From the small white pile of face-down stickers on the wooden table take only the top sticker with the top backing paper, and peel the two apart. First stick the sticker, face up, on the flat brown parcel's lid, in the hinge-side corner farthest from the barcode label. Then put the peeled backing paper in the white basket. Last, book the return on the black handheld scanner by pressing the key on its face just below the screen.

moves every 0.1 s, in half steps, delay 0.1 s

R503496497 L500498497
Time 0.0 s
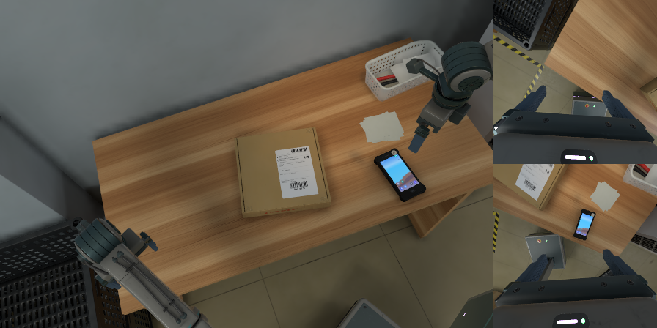C563 R580706369500600500567500574110e665622362 L407742304500600500567500574110e469720248

R501498499
R500498506501500501500
R497498519504502504500
R493498537506504508500
R491498557510508512500
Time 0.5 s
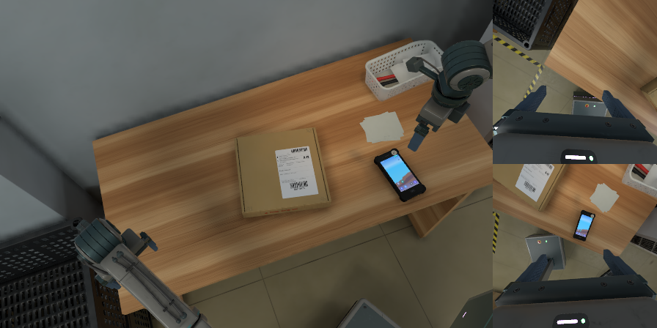C563 R579706370499600501567500574110e666622362 L407742304500600500567500574110e469720248

R490500575513510515500
R491504592515512516500
R493508608516516518500
R498512620519518518500
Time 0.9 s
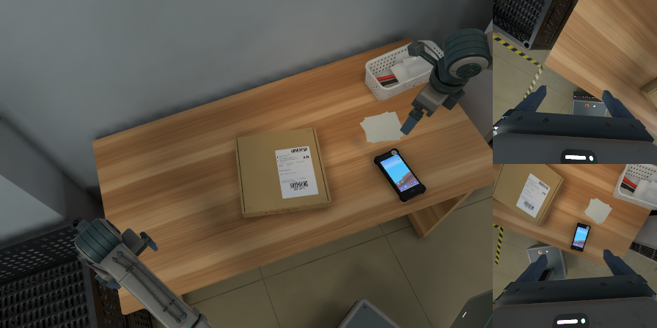C563 R578706382491599507571501571110e669632363 L407742304500600500567500574110e469720248

R504518629521522519500 L500498497
R511528635519526518500e516646501 Le500498500
R520540638518530516500e507660498 Le500498503
R528554635516532515500
